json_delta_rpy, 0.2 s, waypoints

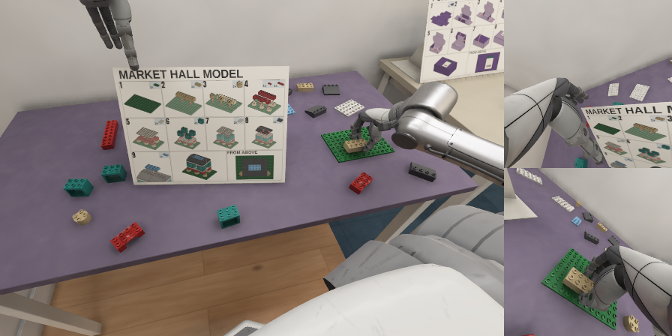R 390 -611 38, 0 0 -100, 95 -30 1, 26, tips 15 30 134, 26 73 135, 6 72 135, -11 47 60. L 680 -104 323, 0 0 -100, -100 0 0, 104, tips 9 10 133, 25 -112 135, 6 -113 135, -11 -113 131. Base. Camera 119 -45 535, 55 -35 -75, -54 -84 0

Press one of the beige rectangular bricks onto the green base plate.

{"right": {"position": {"x": 1.5, "y": -0.2, "z": -9.4}, "rotation": {"roll": -0.6, "pitch": -0.1, "yaw": 1.0}, "grip": 0.11, "thumb": {"thumb_x": 0.0, "thumb_y": 20.0, "thumb_z": -6.0}, "index": {"index_x": -1.1, "index_y": -9.4, "index_z": -2.6}, "middle": {"middle_x": -0.4, "middle_y": -10.5, "middle_z": -3.8}, "ring": {"ring_x": 0.0, "ring_y": 0.1, "ring_z": 0.0}}, "left": {"position": {"x": 0.0, "y": -0.1, "z": 0.0}, "rotation": {"roll": 0.0, "pitch": -0.1, "yaw": 0.0}}}
